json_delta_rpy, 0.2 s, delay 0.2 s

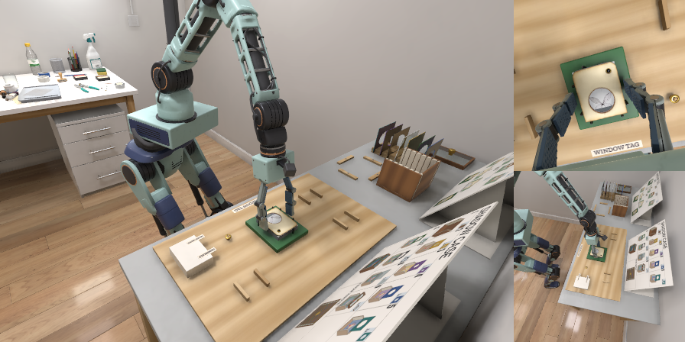R 553 -179 857, 20 -7 -98, -35 -94 0, 86. Base. Camera 781 -732 1379, -40 74 -54, 86 50 5

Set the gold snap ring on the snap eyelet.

{"arm": {"position": {"x": 0.0, "y": 0.0, "z": 6.7}}}
